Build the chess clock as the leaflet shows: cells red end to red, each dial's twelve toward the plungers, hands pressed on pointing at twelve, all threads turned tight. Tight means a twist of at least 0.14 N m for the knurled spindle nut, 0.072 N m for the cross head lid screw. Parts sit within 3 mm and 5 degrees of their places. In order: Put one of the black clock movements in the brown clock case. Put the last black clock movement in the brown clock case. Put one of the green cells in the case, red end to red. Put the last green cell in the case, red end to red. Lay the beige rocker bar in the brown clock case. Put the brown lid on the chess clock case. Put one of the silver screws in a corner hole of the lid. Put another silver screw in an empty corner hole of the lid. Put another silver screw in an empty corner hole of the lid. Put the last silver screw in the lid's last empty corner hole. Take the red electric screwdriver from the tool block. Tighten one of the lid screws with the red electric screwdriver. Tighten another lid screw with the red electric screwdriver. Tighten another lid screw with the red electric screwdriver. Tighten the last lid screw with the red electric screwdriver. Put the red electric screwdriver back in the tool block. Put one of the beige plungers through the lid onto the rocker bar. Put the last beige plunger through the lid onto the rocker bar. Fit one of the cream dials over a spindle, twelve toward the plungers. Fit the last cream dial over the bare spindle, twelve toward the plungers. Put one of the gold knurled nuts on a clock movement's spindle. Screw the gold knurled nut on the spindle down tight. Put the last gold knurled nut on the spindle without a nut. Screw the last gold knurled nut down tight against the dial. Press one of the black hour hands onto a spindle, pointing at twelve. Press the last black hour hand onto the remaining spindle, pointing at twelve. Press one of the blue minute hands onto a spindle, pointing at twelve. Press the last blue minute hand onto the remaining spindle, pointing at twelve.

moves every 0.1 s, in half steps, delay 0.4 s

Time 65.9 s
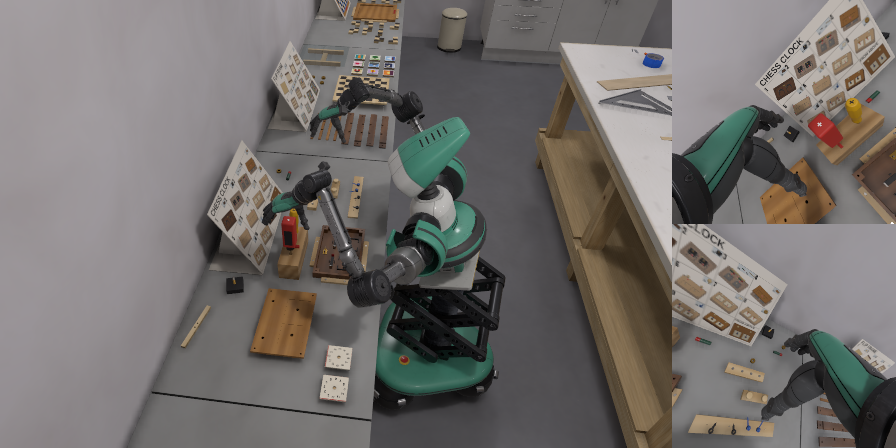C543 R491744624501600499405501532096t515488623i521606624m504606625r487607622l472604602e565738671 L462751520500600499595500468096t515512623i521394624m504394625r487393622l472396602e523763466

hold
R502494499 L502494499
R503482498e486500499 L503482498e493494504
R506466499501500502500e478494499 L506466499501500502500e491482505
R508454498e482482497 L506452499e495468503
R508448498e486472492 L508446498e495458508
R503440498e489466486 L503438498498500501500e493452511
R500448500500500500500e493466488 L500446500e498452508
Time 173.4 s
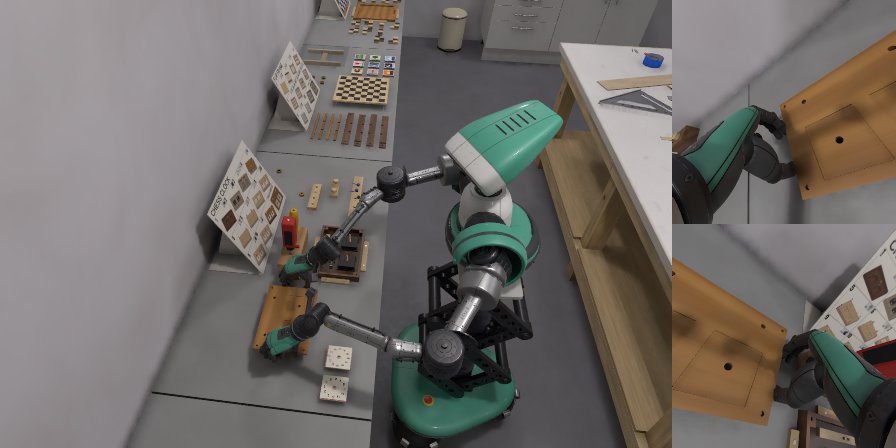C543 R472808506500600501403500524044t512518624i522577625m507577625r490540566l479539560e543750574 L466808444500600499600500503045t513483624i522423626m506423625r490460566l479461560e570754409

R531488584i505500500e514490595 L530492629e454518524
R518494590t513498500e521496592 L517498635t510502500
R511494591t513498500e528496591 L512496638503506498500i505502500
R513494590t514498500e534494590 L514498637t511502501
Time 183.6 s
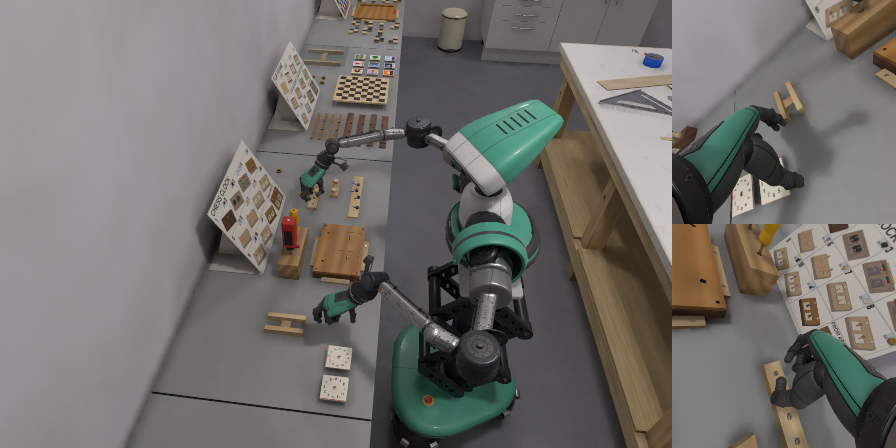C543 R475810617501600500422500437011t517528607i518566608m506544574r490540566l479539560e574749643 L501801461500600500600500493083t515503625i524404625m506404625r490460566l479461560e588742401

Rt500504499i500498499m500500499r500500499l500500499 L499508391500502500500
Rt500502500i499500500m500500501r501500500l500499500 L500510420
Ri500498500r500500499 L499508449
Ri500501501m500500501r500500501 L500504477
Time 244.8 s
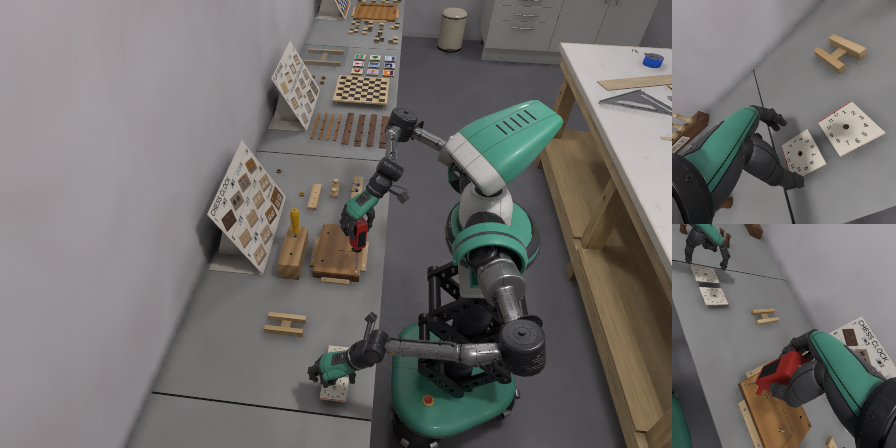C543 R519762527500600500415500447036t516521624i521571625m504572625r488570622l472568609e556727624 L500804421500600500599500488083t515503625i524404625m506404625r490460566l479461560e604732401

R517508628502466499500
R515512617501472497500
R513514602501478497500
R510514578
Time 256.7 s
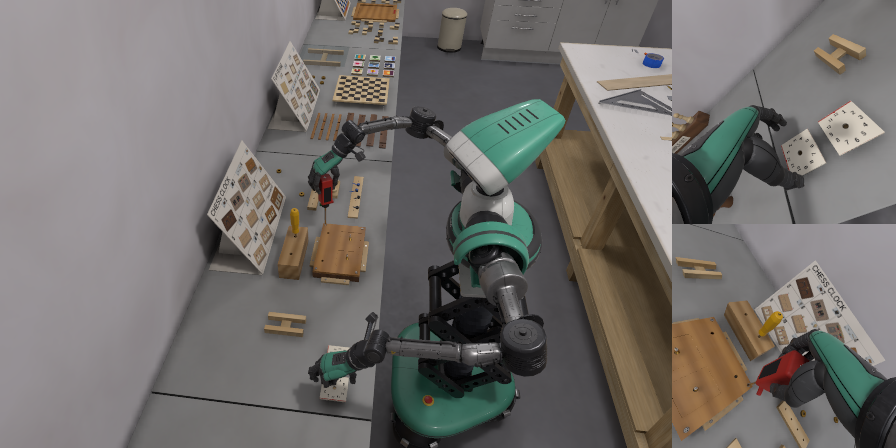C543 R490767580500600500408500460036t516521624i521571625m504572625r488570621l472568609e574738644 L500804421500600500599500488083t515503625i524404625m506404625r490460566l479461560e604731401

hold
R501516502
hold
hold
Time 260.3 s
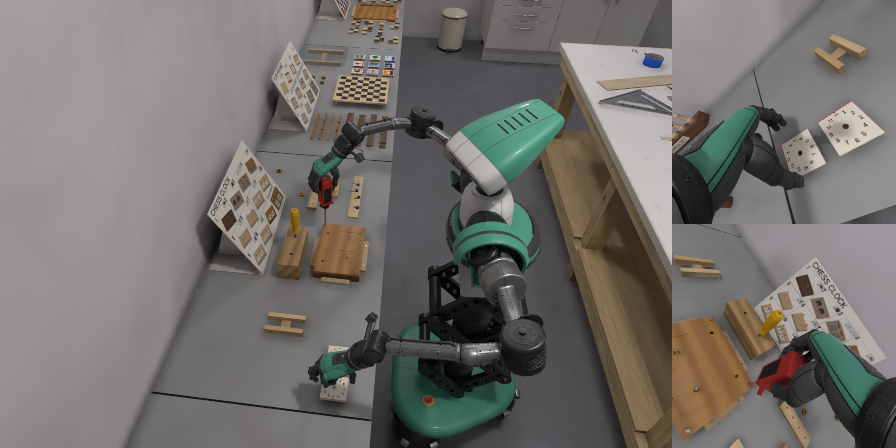C543 R490768580500600500408500461036t514520624i520571625m505572625r488570622l472568609e574739644 L500804421500600500599500488083t515503625i524404625m506404625r490460566l479461560e604731401

R501500502500484500500
R501500502500480500500
R501498502500482500500
R500498500500488500500
hold
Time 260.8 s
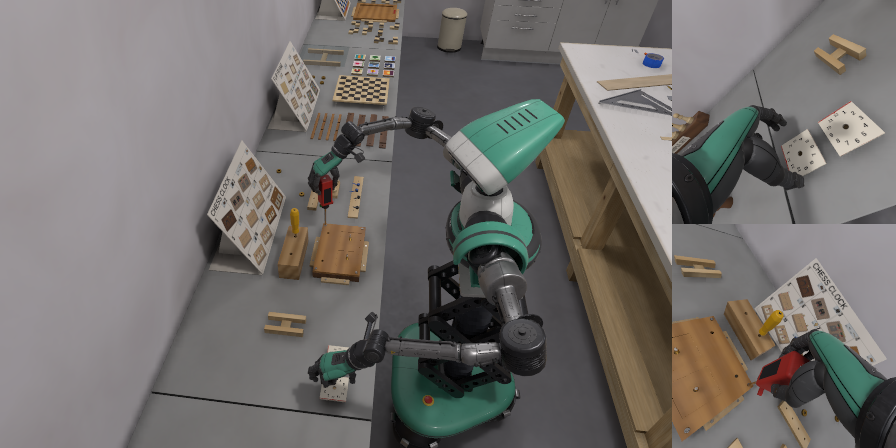C543 R490768580500600500410500457036t515521624i520571625m505572625r488570622l472568609e574739644 L500804421500600500599500488083t515503625i524404625m506404625r490460566l479461560e604731401

R500492500
R502490499
R502490499
hold
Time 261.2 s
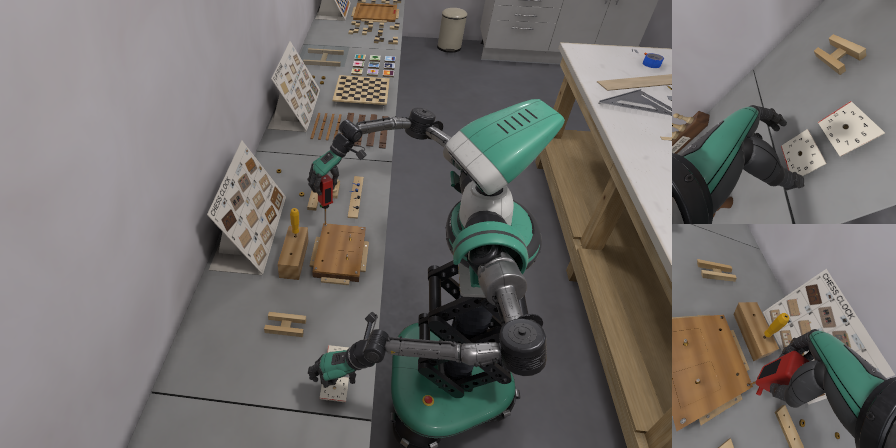C543 R490768580500600500415500448036t515520624i520571625m505572625r488570622l472568609e574740644 L500804421500600500599500488083t515503625i524404625m506404625r490460566l479461560e604731401

hold
hold
R510478494
R519458481500504500500
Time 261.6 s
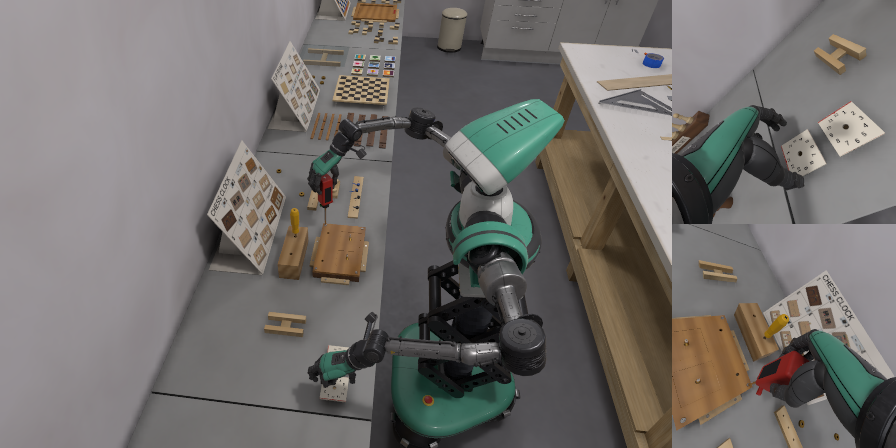C543 R490767580500600500415500448036t515520624i520571625m505572625r488570622l472568609e574739644 L500804421500600500599500488083t515503625i524404625m506404625r490460566l479461560e604731401

R521446443500516500500
R511450404500530500500e452464459
R484458378501544502500e426454428
R453468374501552502500e409454397
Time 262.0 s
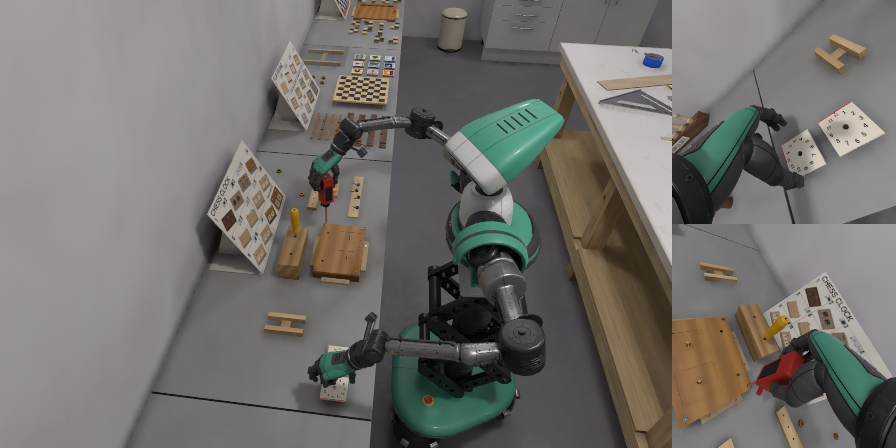C543 R492762577500600500413500450036t515520624i520571625m505572625r488570622l472568609e574738644 L500804421500600500599500488083t515503625i524404625m506404625r490460566l479461560e604731401

R428478378501556502500e407460372
R413490389501554502500e419464357
R408492407499546503500e438472357
R409500429499534503500e457484369
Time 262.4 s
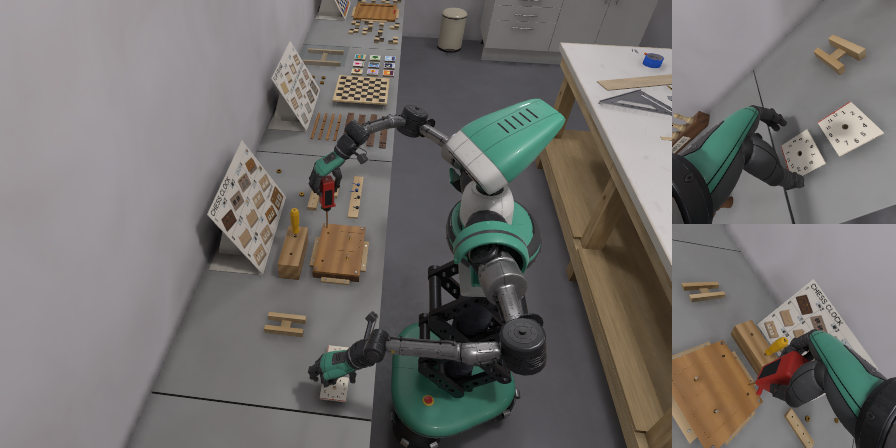C543 R489754557500600500403500475036t515520624i520571625m505572625r488570622l472568609e560730630 L500803421500600500599500489083t515503625i524404625m506404625r490460566l479461560e604731401

R426504456501520502500
R444504478
R471504494
R488500500
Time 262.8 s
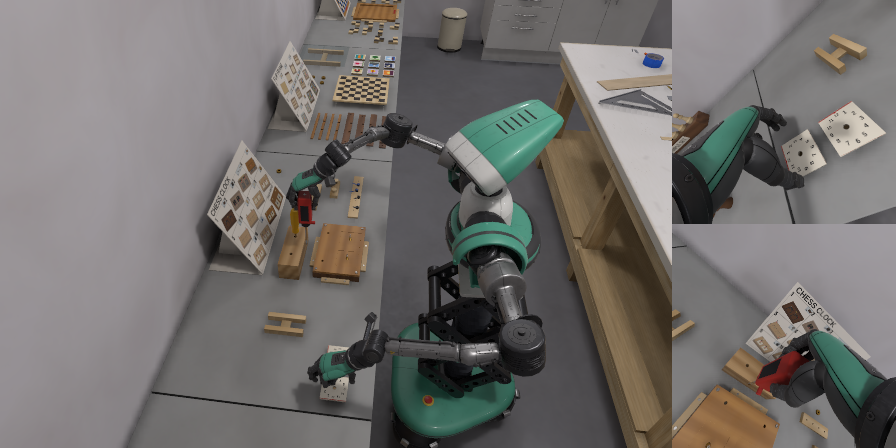C543 R470754537501600500400501507036t516520624i520571625m505572625r488570622l472568609e546724601 L500804421500600500599500488083t515503625i524404625m506404625r490460566l479461560e604732401

hold
R501498502499500503500
R501498502
hold
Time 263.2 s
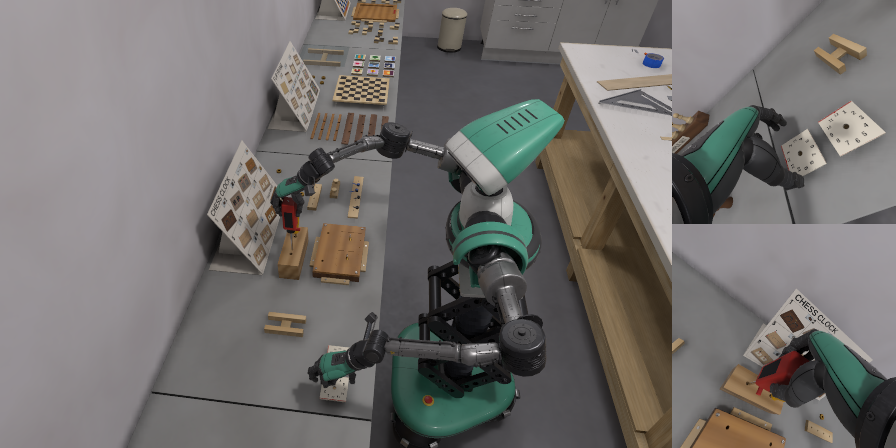C543 R463755533501600500401501511036t516520624i520571625m505572625r488570622l472568609e545724592 L500804421500600500599500488083t515503625i524404625m506404625r490460566l479461560e604731401

hold
hold
hold
hold
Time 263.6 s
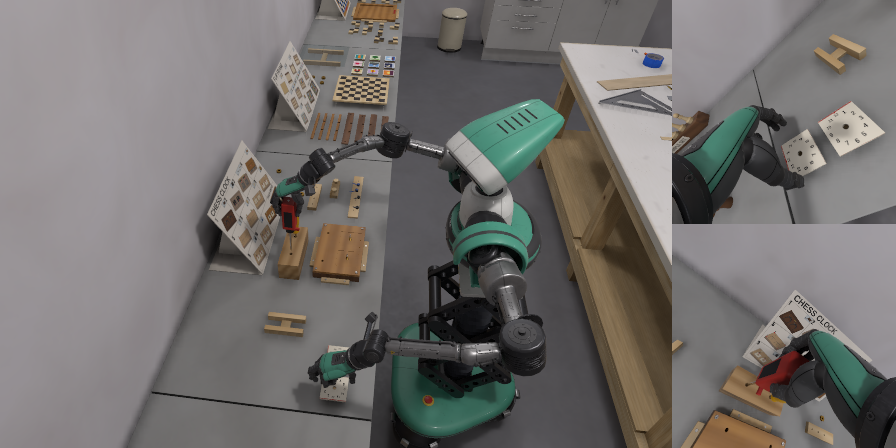C543 R463755534499600500401499511036t516520624i520571625m505572625r488570622l472568609e545725593 L500804421500600500599500488083t515503625i524404625m506404625r490460566l479461560e604731401

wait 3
R500508500502498499500
R497518499
R497522499
R499518498502500499500
R502516499
R502514499
R501508502
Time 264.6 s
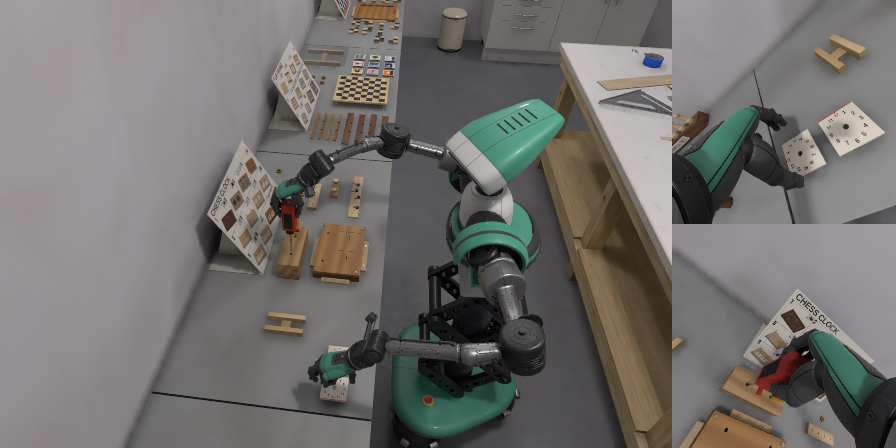C543 R462758533500600501400500510036t516520624i520571625m505572625r488570622l472568609e544726593 L500804421500600500599500488083t515503625i524404625m506404625r490460566l479461560e604731401

hold
hold
hold
R502522499
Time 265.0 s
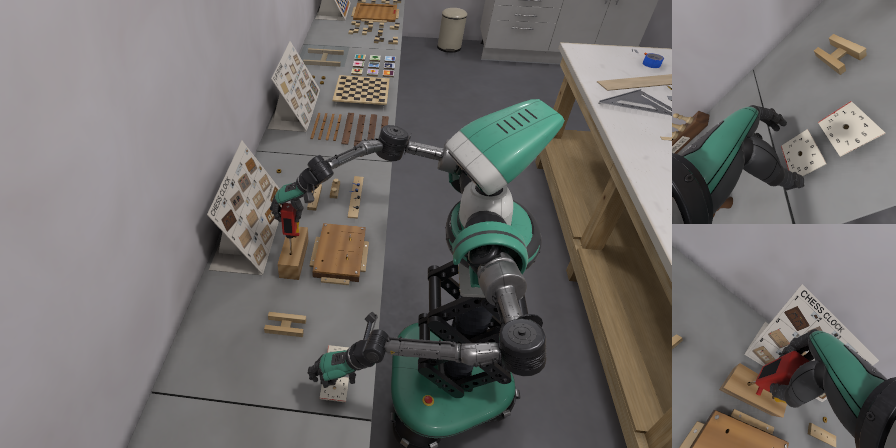C543 R462761533501600501400500510036t516520624i520571625m505572625r488570622l472568609e544728593 L500804421500600500599500488083t515503625i524404625m506404625r490460566l479461560e604731401

R503546501
R503560501
R500550500498500501500e499518510
R500534500
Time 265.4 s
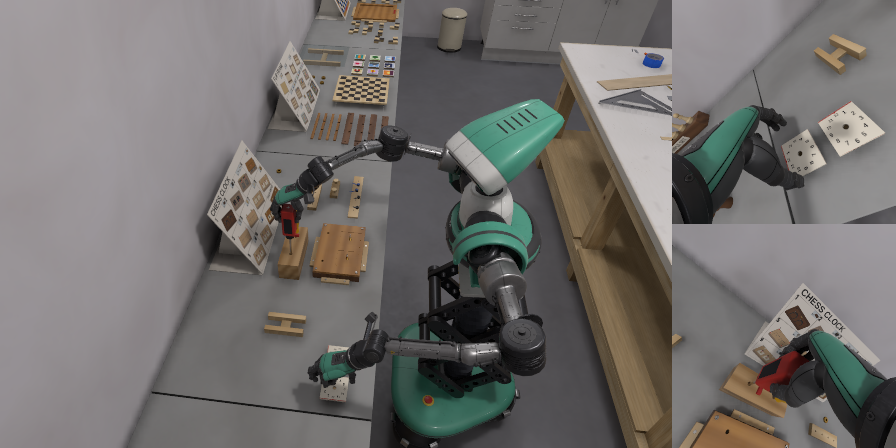C543 R462763533500600501400500510036t516520624i520571625m505572625r488570622l472568609e544728593 L500804421500600500599500488083t515503625i524404625m506404625r490460566l479461560e604731401

R503516501
R503504501
hold
hold
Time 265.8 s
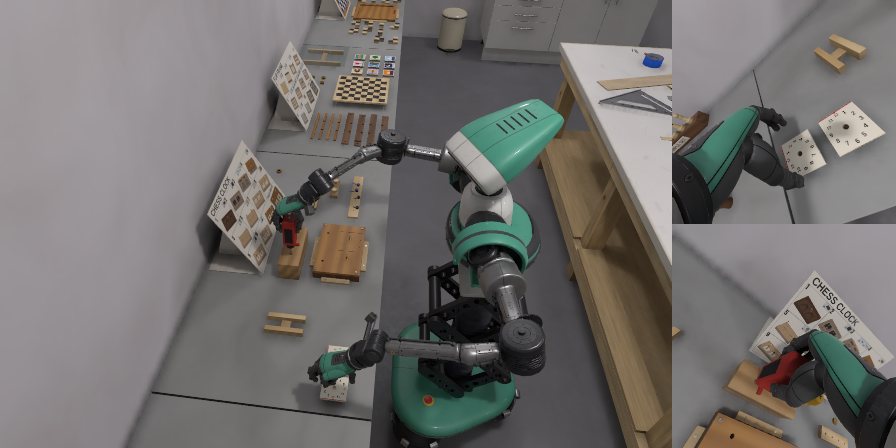C543 R462774533500600501401500510036t516520624i520571625m505572625r488570622l472568609e544733595 L500804421500600500599500488083t515503625i524404625m506404625r490460566l479461560e604731401

R502500499t501520496i500489498m500494499r500497499
R502500499500502500500t500501500i500499500m500499500r500499500
Rt500499500i500501500m500501500r500501500l500501500
R502498499499500498500t500499500i500502500m500502500r500502500l500502500
Rt500499500i500502500m500502500r500503500l500503500
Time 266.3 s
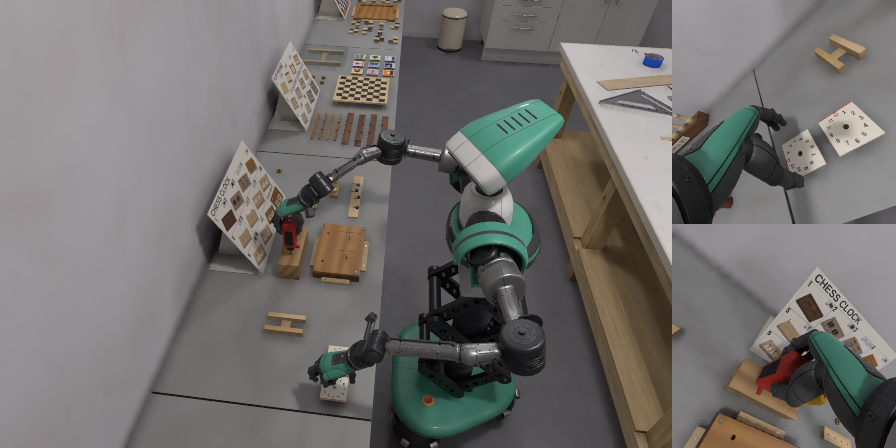C543 R462775533500600501401500510036t516520624i520571625m505572626r487569621l472568609e544734595 L500804421500600500599500488083t515503625i524404625m506404625r490460566l479461560e604731401

R503496501500498500500t500498500i500502500m500503500r500503500l500504500
R501480502t500493500i500507500m500507500r500509500l500513500
R500462500t500489500i500512500m500512500r500513500l500517500
R500442500t500490500i500511500m500511500r500513500l501513500
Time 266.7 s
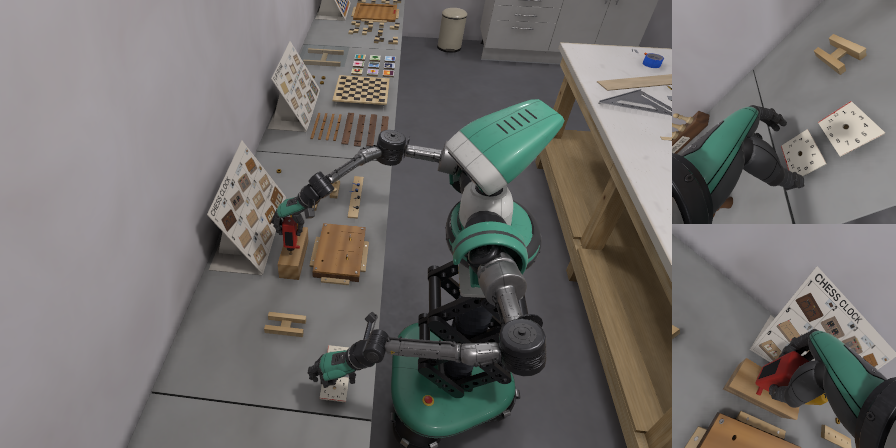C543 R462775533500600500401500511041t516518625i521574626m505574626r487571622l472569609e544734595 L500804421500600500599500488083t515503625i524404625m506404625r490460566l479461560e604731401

R502432499m500506500
R501438502t500498500l500503499
R501454502
R500476500
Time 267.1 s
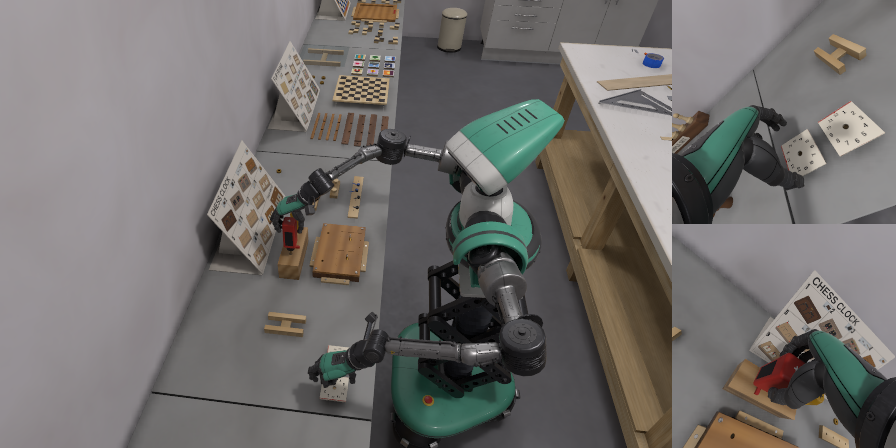C543 R462770533500600500400500510059t515509625i521583626m504584626r487583622l472585610e544731594 L500804421500600500599500488083t515503625i524404625m506404625r490460566l479461560e604731401

hold
hold
hold
hold
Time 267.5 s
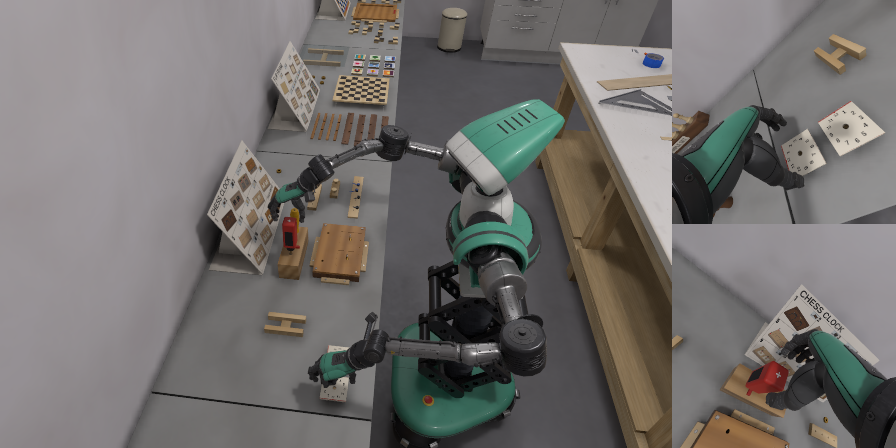C543 R462759533500600500400500510067t515506625i521587626m504587626r487588622l473587610e544727593 L500804421500600500599500488083t515503625i524404625m506404625r490460566l479461560e604731401

hold
Rt500499500i501503500m500501499r500499500
Rt500493500i501509500m500506500r500484496l500496501
Rt500487499i502513500m501513500r501460479l504470496
Rt500485498i502512499m502516500r503456456l507453474
Rt500489498i502507499m502512499r503474453l505462453
Rt500494499i501505499r502492469l502487459
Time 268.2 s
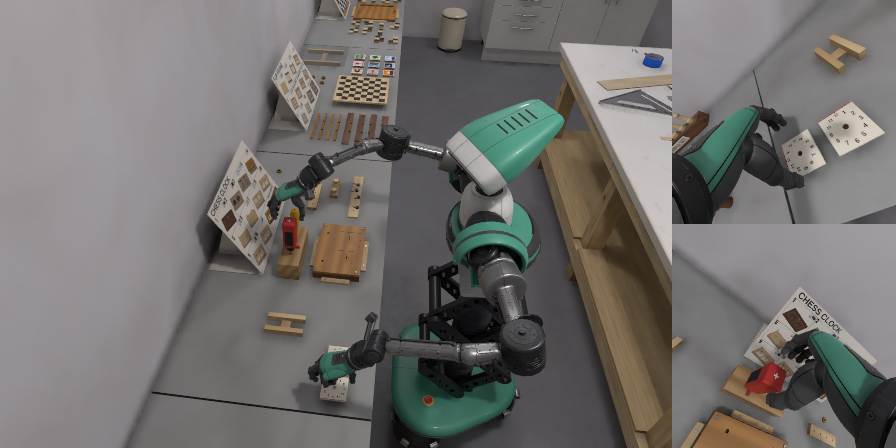C543 R462758533500600501400500510076t515501625i522594626m504591626r487576619l474582611e544727593 L500804421500600500599500488083t515503625i524404625m506404625r490460566l479461560e604731401

Rl500500480
Rm500501500r500501497l500502492
Rr500500498
hold
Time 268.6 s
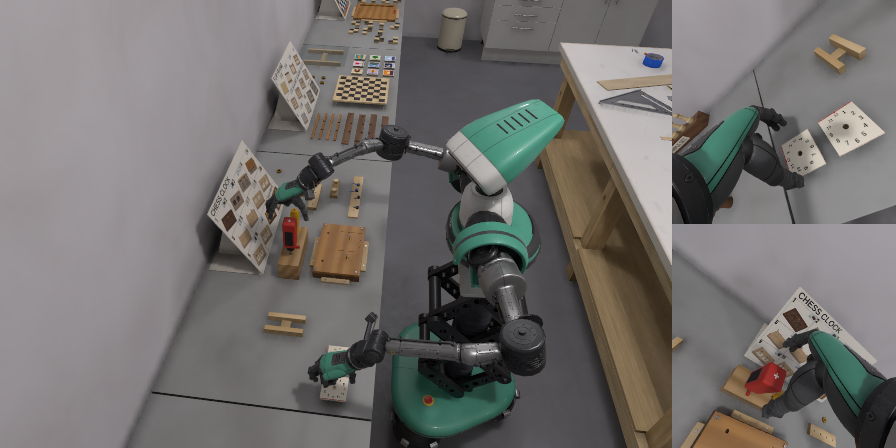C543 R462758533500600501400500510096t515488623i524605625m506605625r490540570l479537568e544727593 L500804421500600500599500488083t515503625i524404625m506404625r490460566l479461560e604731401

Rl500500499
hold
hold
hold
hold
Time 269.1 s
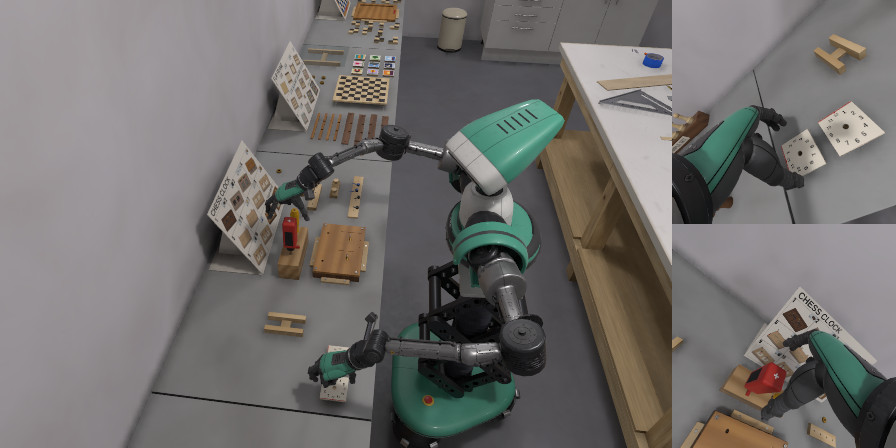C543 R462758533500600501400500510096t515488623i524605625m507606625r490540566l479539560e544727593 L500804421500600500599500488083t515503625i524404625m506404625r490460566l479461560e604731401

hold
R509492523t500508501i500496501m500496500e506488525
R518486548t500514501i500491500m500491500e510490550
R526480578500496500500t500515501i500489500m500488500e519496580
R533482600499492498500t500513500i500492499m500488500e527506598
R539480617499488498500t500513500i500491499m500488500e544502614
R544488625499484498500t500514500i500488500m500488500
R545492627499482498500t500513500i500487500m500488500
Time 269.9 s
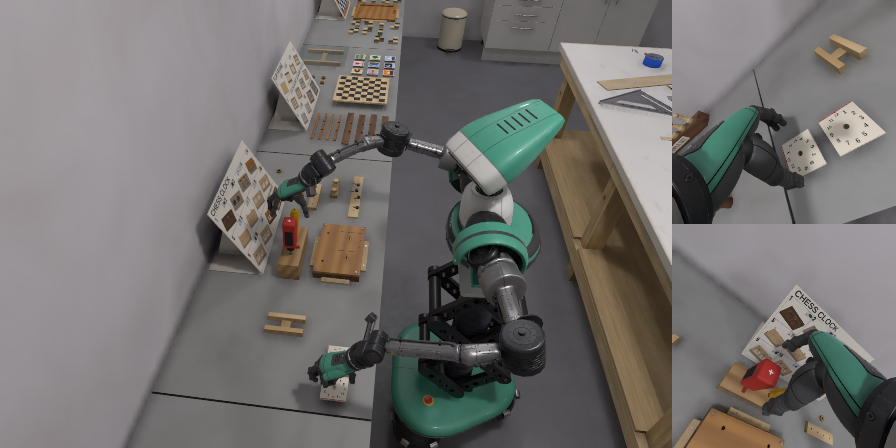C543 R465756542500600501400500509080t515501624i523594626m507597625r490540566l479539560e546726602 L500804421500600500599500488083t515503625i524404625m506404625r490460566l479461560e604731401

R545502627501482497500t500509500i500487500m500488500
R543510628501480497500t500502500i500494500m500489500
R542518627501478497500t500501500i500495500m500495500e581522582
R542528627499478498500i500499500m500499500
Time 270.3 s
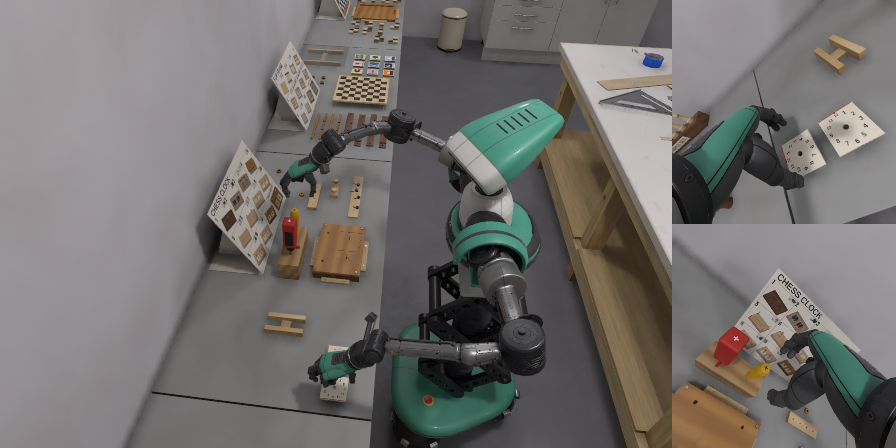C543 R474754566499600500400499499049t515517624i523581625m506582625r490540566l479539560e557728626 L500804421500600500599500488083t515503625i524404625m506404625r490460566l479461560e604731401

R543536624500478500500t500513498i500493499m500495499r500501498l500500498
R543550619500480500500t499500500i501500500m500499500r500501500l501500500
R538560613499480498500t500508498i500495499m500495499r500500499l500500499
R536574605501480497500t500495501i500501501m500501501r500500501l500500501
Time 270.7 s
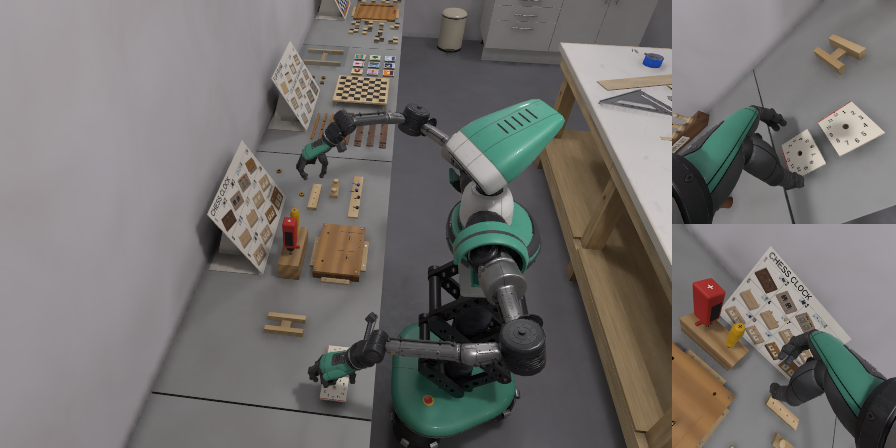C543 R483757592500600500401500484037t515520624i523573625m506573625r490540566l479539560e574733643 L500804421500600500599500488083t515503625i524404625m506404625r490460566l479461560e604731401

R533584597501482497500t500497501
R530596587500484500500
R525604576500486500500i500501500m500501500
R522604559500490500500
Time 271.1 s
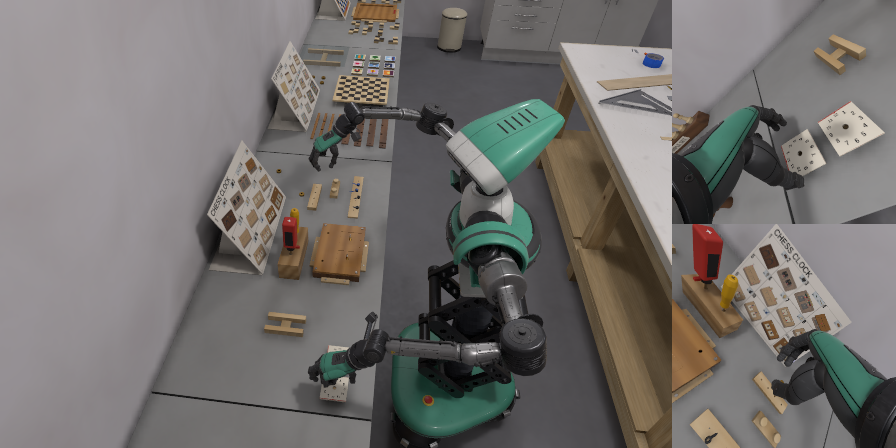C543 R490767613499600500404499471027t515527623i524569625m506569625r490540565l479539559e591740652 L500804421500600500599500488083t515503625i524404625m506404625r490460566l479461560e604731401

R515596544
R510576527
R505552516
R504526507
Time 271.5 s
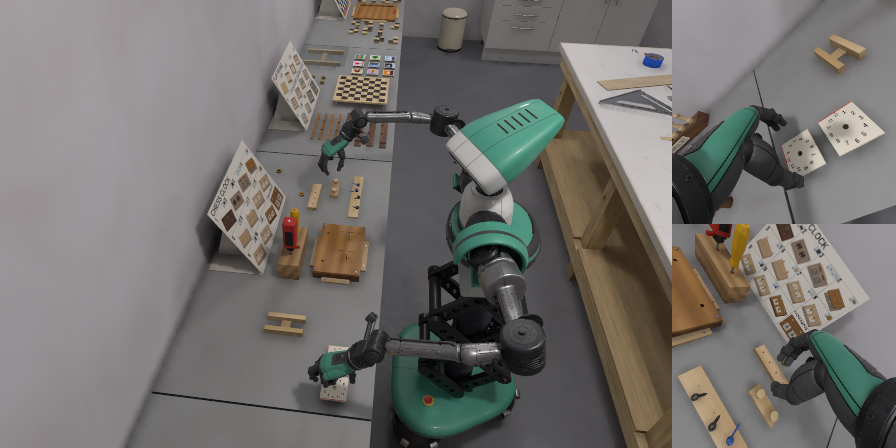C543 R496787630500600500408500461033t515523625i524571626m506571626r490540566l479539560e601744655 L500804421500600500599500488083t515503625i524404625m506404625r490460566l479461560e604731401

hold
hold
hold
hold
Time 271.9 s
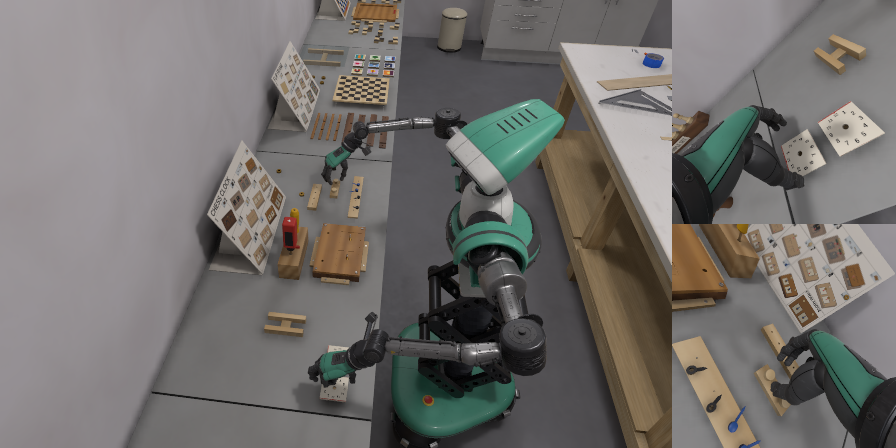C543 R498802636500600500408499460034t515523625i524571626m506571625r490540566l479539560e602746655 L500804421500600500599500488083t515503625i524404625m506404625r490460566l479461560e604731401

R493514497e487496498
R489530497502498499500
R487534498
R494536499
R498532501
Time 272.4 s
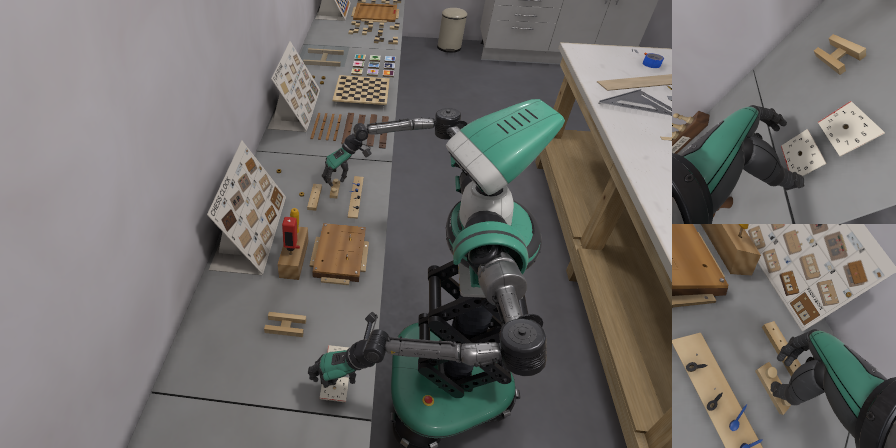C543 R498802636500600500408499460034t515523625i524571626m506571625r490540566l479539560e602746655 L500804421500600500599500488083t515503625i524404625m506404625r490460566l479461560e604731401

R500528500t500504500i500496500m500497500
R500516500500502500500t500510500i500491500m500491500
R500506500t500505500i500495500m500496500
R500500500t501507498i499497499m500497499r500500499l500500499
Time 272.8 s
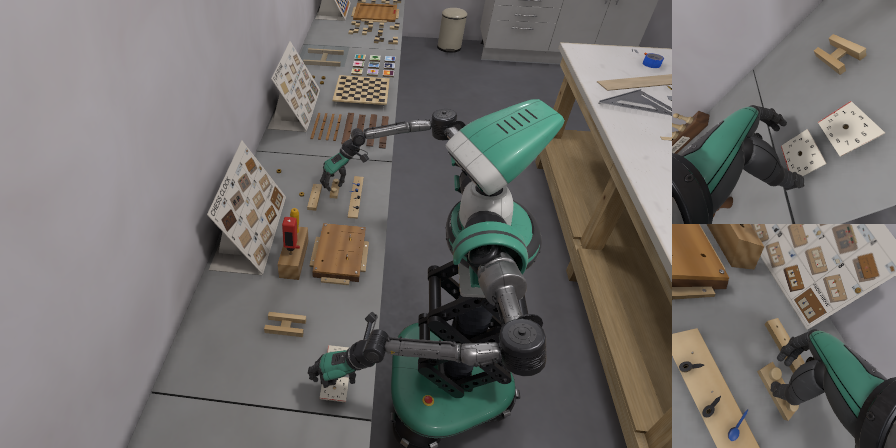C543 R496810635500600500409500459034t515523625i524571626m506571625r490540566l479539560e599747654 L500804421500600500599500488083t515503625i524404625m506404625r490460566l479461560e604731401

Rt500502500i500497500m500497500r500500501l501500500
R500500500500498500500t500503500i500495500m500495500r500500501
Rt500497500m500495500
Rt500504499i500499499m500499499
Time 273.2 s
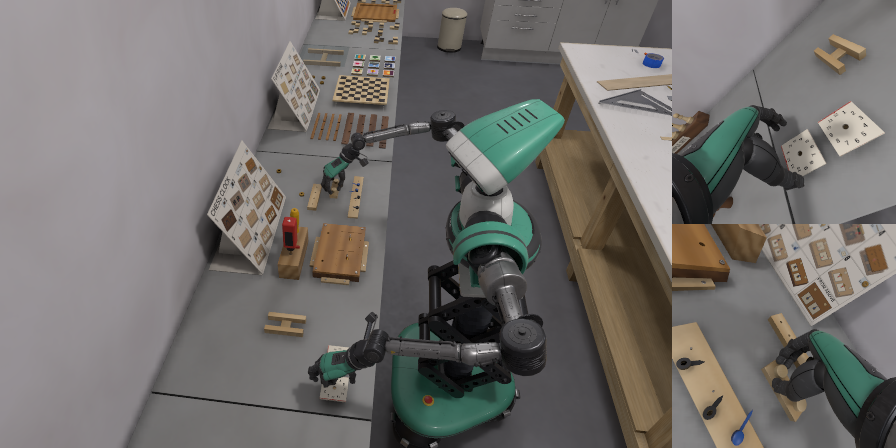C543 R496812635500600500408500460020t515530625i524565626m506565625r490540566l479539560e599748654 L500804421500600500599500488083t515503625i524404625m506404625r490460566l479461560e604731401

Rt501511497i499498499m500498499r500500497l500500498
Rt501517495i499496498m499496497l500500497
Ri499494498m499494497r500500497
R500496500i499492498m500492497r500500497l501500497
